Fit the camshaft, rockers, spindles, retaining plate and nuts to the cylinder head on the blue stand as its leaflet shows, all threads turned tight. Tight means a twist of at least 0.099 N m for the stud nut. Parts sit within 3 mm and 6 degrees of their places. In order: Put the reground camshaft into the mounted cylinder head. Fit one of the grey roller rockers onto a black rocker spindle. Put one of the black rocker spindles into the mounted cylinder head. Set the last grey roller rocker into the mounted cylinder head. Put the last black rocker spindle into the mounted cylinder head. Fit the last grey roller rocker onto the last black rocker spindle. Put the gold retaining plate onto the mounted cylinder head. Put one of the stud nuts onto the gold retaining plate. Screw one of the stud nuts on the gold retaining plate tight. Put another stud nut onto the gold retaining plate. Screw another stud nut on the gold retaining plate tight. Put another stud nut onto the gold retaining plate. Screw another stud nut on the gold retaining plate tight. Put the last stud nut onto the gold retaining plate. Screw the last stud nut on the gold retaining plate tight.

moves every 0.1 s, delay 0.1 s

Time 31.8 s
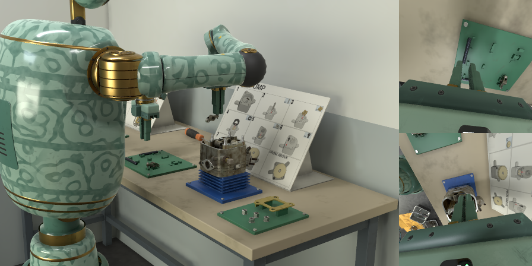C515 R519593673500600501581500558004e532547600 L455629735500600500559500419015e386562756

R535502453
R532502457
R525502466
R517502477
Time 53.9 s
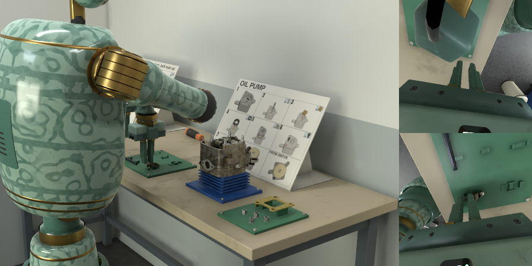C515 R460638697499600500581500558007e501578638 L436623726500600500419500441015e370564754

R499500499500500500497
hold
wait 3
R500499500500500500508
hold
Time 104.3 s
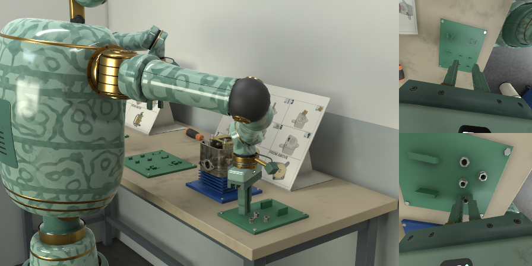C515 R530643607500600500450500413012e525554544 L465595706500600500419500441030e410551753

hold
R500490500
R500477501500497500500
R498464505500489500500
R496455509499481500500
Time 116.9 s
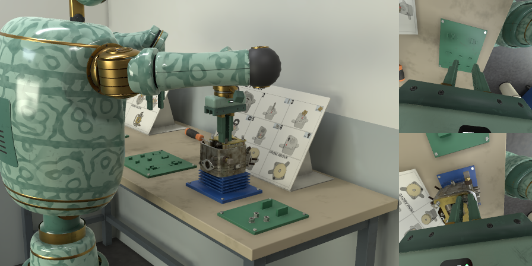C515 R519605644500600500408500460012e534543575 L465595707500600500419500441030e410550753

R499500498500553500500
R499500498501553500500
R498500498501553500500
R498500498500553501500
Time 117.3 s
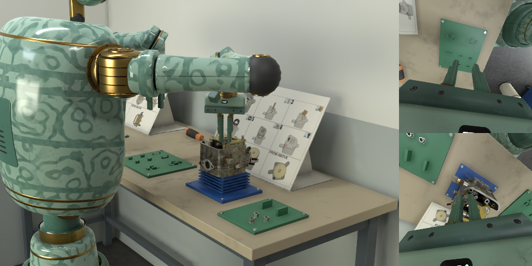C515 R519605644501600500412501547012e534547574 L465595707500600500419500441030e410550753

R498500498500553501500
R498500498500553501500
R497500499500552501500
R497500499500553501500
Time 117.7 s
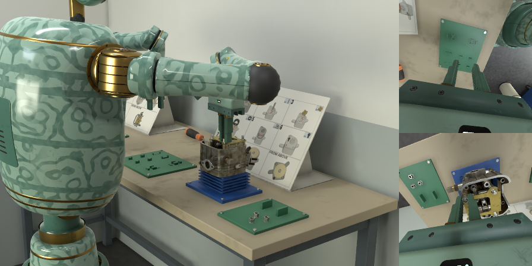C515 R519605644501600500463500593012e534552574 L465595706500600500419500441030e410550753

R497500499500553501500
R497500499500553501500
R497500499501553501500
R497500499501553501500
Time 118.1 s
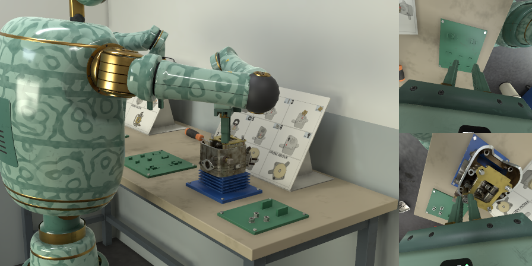C515 R519605644501600500542500591012e533557574 L465595706500600500419500441030e410550753

R497500500500553501500
R497500500500553501500
R497500500501553501500
R498500500501553501500
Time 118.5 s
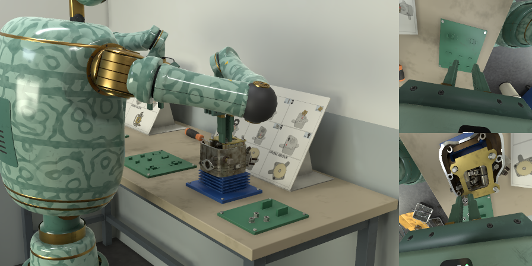C515 R519605644501600499595500533012e532563575 L465595706500600500419500441030e410550753

R498500500501548501500
R498500500501538501500
R498500500500526501500
R498500500500512500500
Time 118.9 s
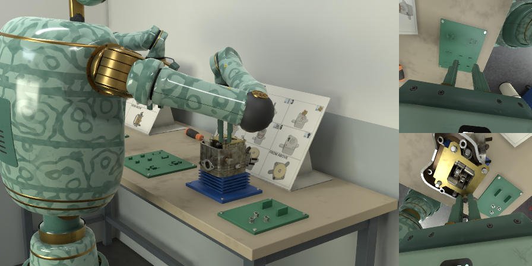C515 R519605644500600499596500473012e531568575 L465595706500600500419500441030e410550753

hold
hold
R498500500500500500510
R498500500500500500509
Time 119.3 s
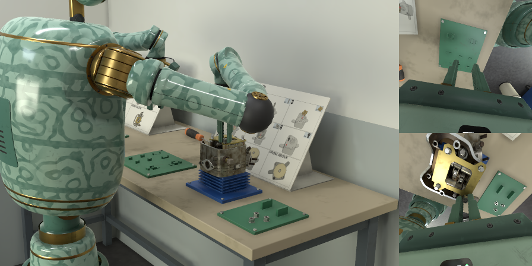C515 R519605644500600500596499472023e531568576 L465595706500600500419500441030e410550753

hold
R500499500500491500500
R500499500500479500500
R500499500500466500500
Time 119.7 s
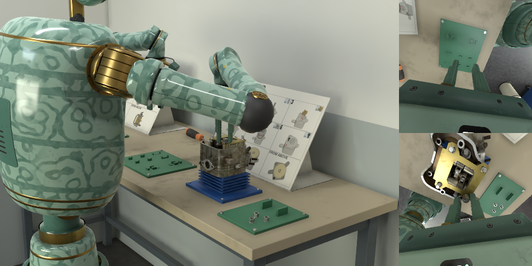C515 R518605644500600500600500494021e531567575 L465595706500600500419500441030e410550753

R500499500500454500500
R500500500500448500500
R500500500500448500500
R499499499500448500500
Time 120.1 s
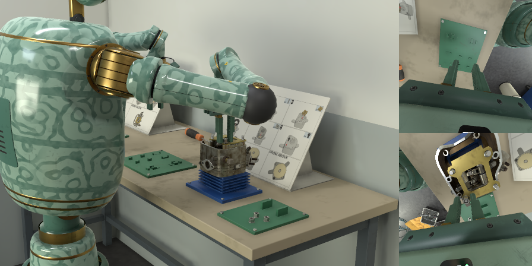C515 R519605644500600500582500558021e533561574 L465595706500600500419500441030e410550753

R499499499500447500500
R500499500500447499500
R500499500500448499500
R500499500500447500500
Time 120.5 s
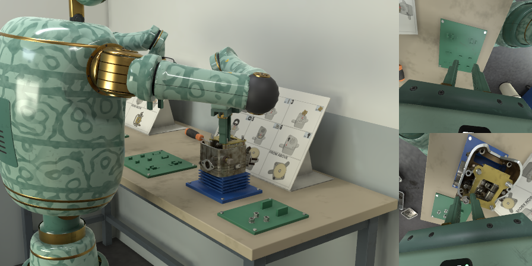C515 R518605644500600500515500599021e534555574 L465595706500600500419500441030e410550753

R500499500500447500500
R500499499500448500500
R499500499500448500500
R499500500500447499500
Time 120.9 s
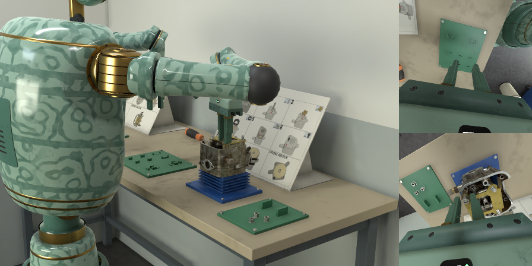C515 R518605644500600500439500579021e534550574 L465595706500600500419500441030e410550753

R500499500500447499500
R500499500499448500500
R500499500499448500500
R500499500500448500500
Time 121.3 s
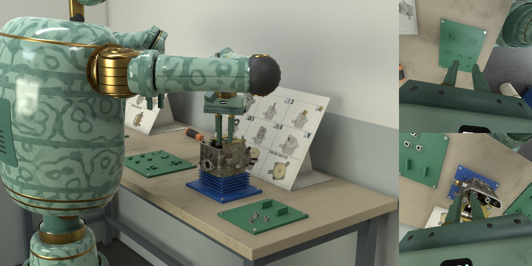C515 R519605644500600499401500510021e534545574 L465595706500600500419500441030e410550753

R499500499500448500500
R499500499500447500500
R500499500500447500500
R500499500499447500500
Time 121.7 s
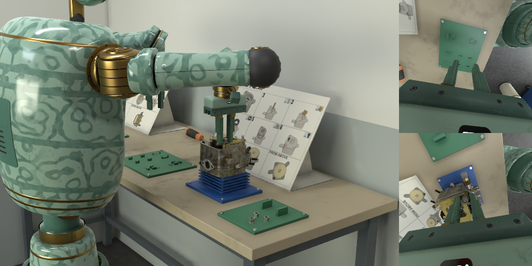C515 R518605644500600500424500435021e534541574 L465595706500600500419500441030e410550753

R500499500499448500500
R499499500500448500500
R499500499500448500500
R500500499500456500500
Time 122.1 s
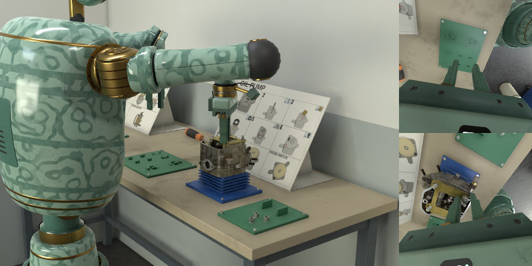C515 R518605644500600500501500400021e534537575 L465595706500600500419500441030e410550753

R500499500500468500500
R500499500500482500500
hold
hold
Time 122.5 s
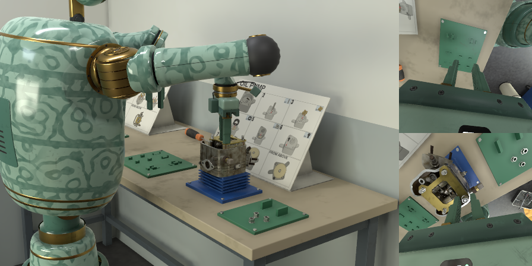C515 R518605644500600500524500403021e533535575 L465595706500600500419500441030e410550753

R499500500499500500479
hold
hold
hold
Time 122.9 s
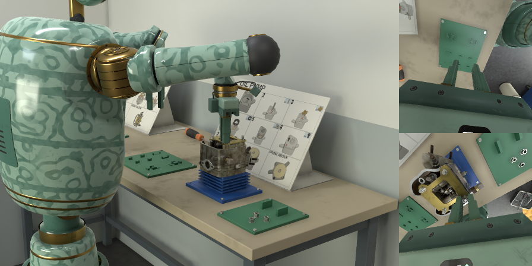C515 R518605644500600499524499403012e533535576 L465595706500600500419500441030e410550753

R500500499500501500500
R500500499500509500500
R500500499500521500500
R500500499501534500500
R500500499501546500500
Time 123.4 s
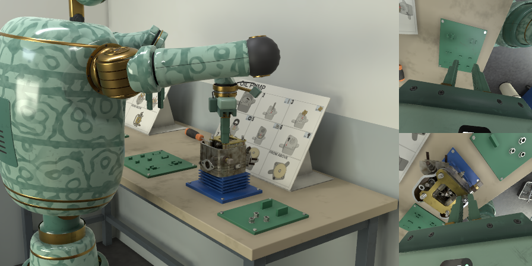C515 R518605644500600500495500400012e534537575 L465595707500600500419500441030e410550753

R500500499500552500500
R499500499500553500500
R499500499501552500500
R499500499501552500500
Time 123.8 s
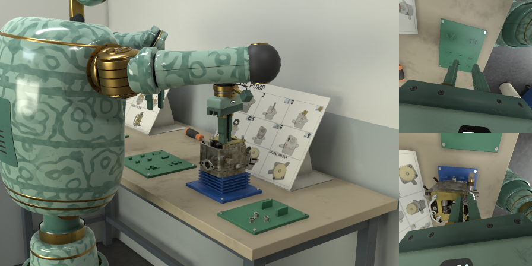C515 R519605644500600500419500442012e534541575 L465595707500600500419500441030e410550753

R499500498500553500500
R499500498500553500500
R499500498500554500500
R498500498501554501500
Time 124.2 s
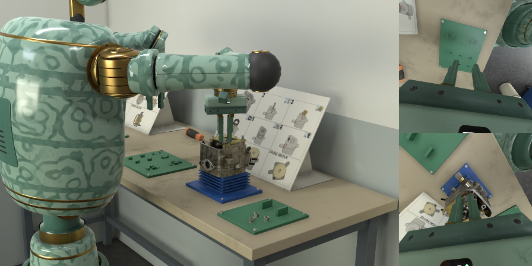C515 R519605644500600500400500509012e534545574 L465595707500600500419500441030e410550753

R498500498501552501500
R498500498500552500500
R498500498500553501500
R498500498500553501500
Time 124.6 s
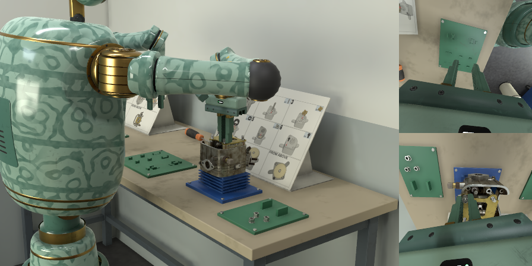C515 R519605644500600500438500578012e534550574 L465595707500600500419500441030e410550753

R497500499500553501500
R497500499500552501500
R497500499500552501500
R497500499500553501500
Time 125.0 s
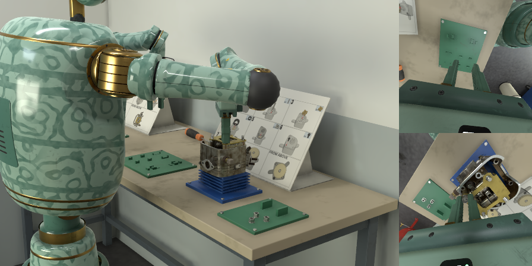C515 R519605644501600500513500599012e534555574 L465595706500600500419500441030e410550753

R497500499500553501500
R497500500501553501500
R497500500501553501500
R497500500501553501500
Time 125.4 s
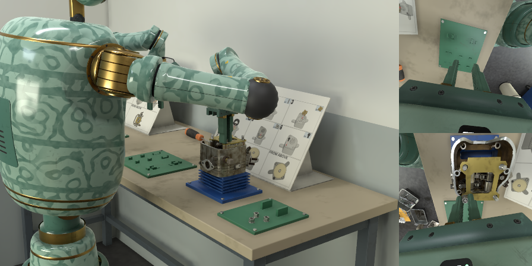C515 R519605644501600500581500559012e533561574 L465595706500600500419500441030e410550753

R497500500501552501500
R498500500501552501500
R498500500501544501500
R498500500500532501500
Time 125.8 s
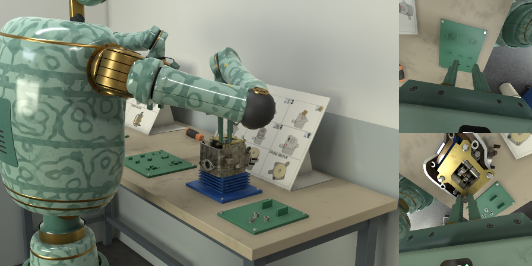C515 R519605644501600500599499488012e532566575 L465595706500600500419500441030e410550753

R498500500500518501500
R498500500500507500500
hold
hold
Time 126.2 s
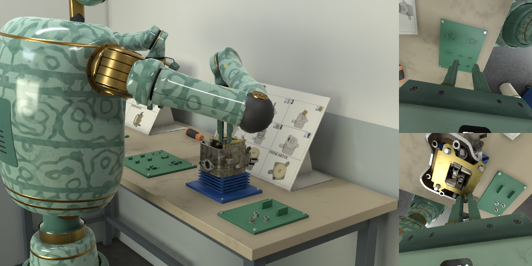C515 R519605644501600499596499471012e531568575 L465595706500600500419500441030e410550753

R499499500500500500500
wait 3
R499499500500500500510
R499499500500500500509
hold
hold
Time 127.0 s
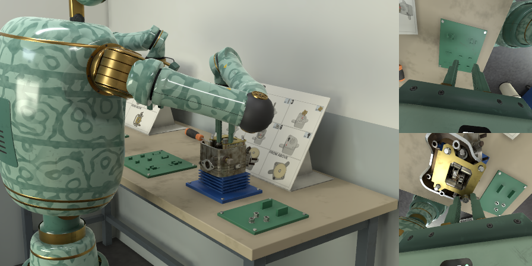C515 R519605644500600499596499471021e531568576 L465595706500600500419500441030e410550753

R500500500500497500500
R500500500500487500500
R499500500500475500500
R499500500500462500500
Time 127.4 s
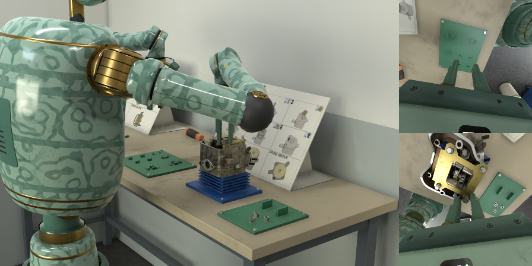C515 R519605644500600499600500491021e532566575 L465595706500600500419500441030e410550753

R499500499500453500500
R500499499500448500500
R500499500500447500500
R500499500500447500500
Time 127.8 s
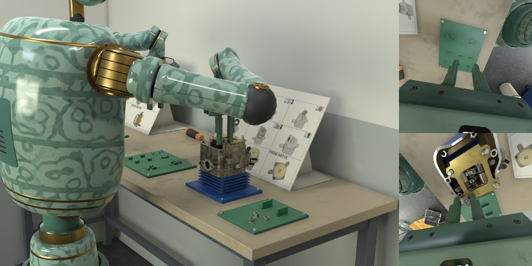C515 R518605644500600500584500554021e533560574 L465595706500600500419500441030e410550753

R499499500500447500500
R499499500500448500500
R500500499500448499500
R500500499500448499500
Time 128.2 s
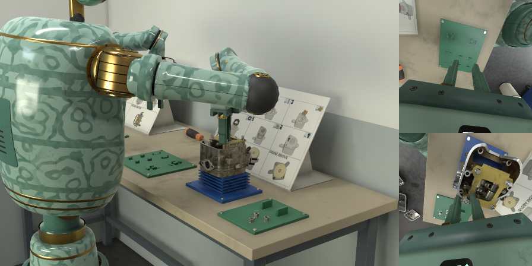C515 R518605644500600500519500598021e534554574 L465595706500600500419500441030e410550753

R500499500500448500500
R500499500500448500500
R500499500500448500500
R499499500500447500500
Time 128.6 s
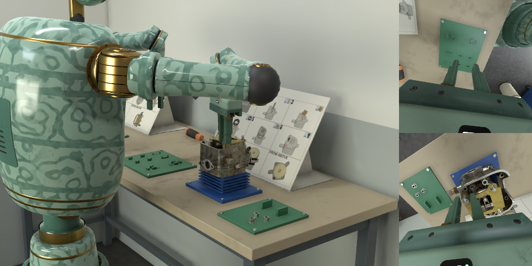C515 R518606644500600500442500582021e534549574 L465595706500600500419500441030e410550753

R499499500500447499500
R500500499500448499500
R500500499499448500500
R500499500499448500500
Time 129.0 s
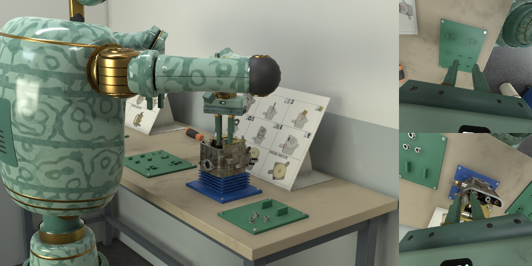C515 R519606644500600500401500515021e534545574 L465595706500600500419500441030e410550753

R499499500500448500500
R499499499500448500500
R500499499500448500500
R500500500499447500500
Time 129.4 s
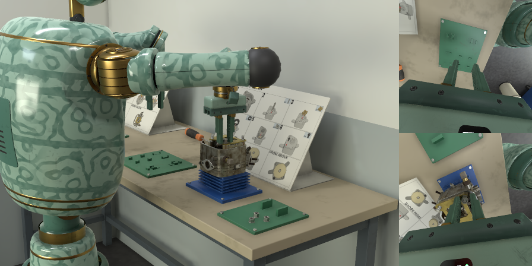C515 R518605644500600500420500439021e534540574 L465595706500600500419500441030e410550753

R500500500499447500500
R500499500500448500500
R499499500500450500500
R499499499500459500500
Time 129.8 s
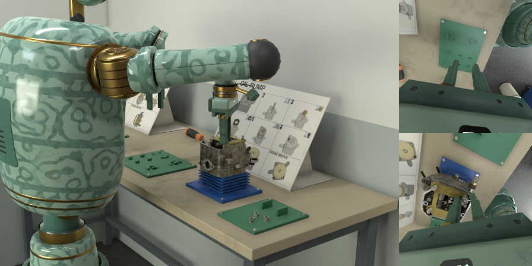C515 R519605644500600500488500401021e534536575 L465595706500600500419500441030e410550753

R500500500500471500500
R500500500499486500500
hold
hold
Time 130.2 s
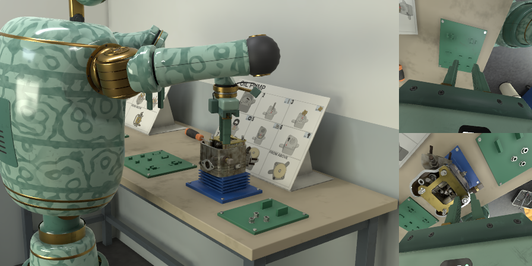C515 R518606644500600499524500403021e533535576 L465595706500600500419500441030e410550753

R499499499500501500479
hold
R500500500
hold
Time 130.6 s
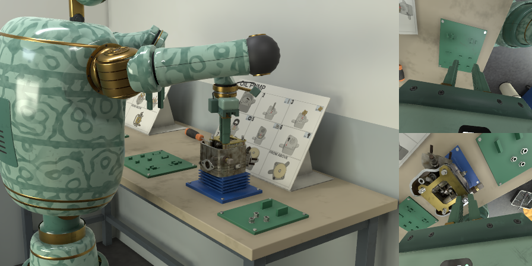C515 R518605644500600499524500403012e533535576 L465595706500600500419500441030e410550753

R500500499500502500500
R500500499500512500500
R500500499500524500500
R500500499501538500500
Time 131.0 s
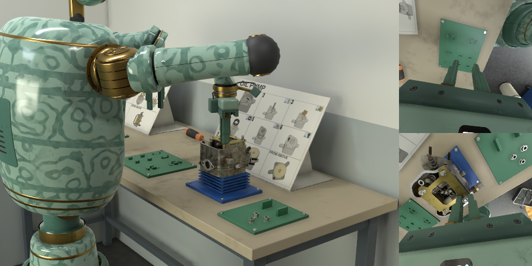C515 R518605644500600499511499401012e534536575 L465595707500600500419500441030e410550753

R500500499501548500500
R500500499500553500500
R500500499500553500500
R500500499500553500500
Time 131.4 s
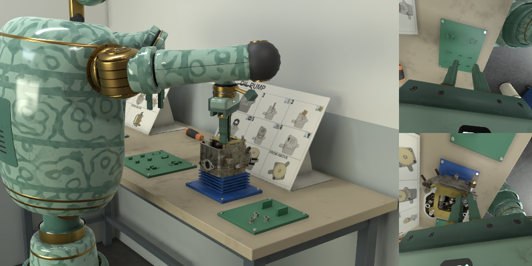C515 R518605644500600500435500424012e534540575 L465595707500600500419500441030e410550753

R500500498500554500500
R499500498501554500500
R499500498501553500500
R499500498500552500500
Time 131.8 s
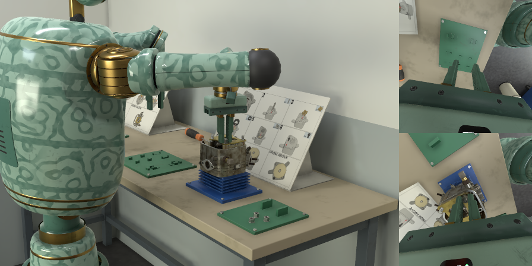C515 R519605644500600500401500485012e534544574 L465595707500600500419500441030e410550753

R498500498500553501500
R498500498500553501500
R498500498500553501500
R498500498500552501500
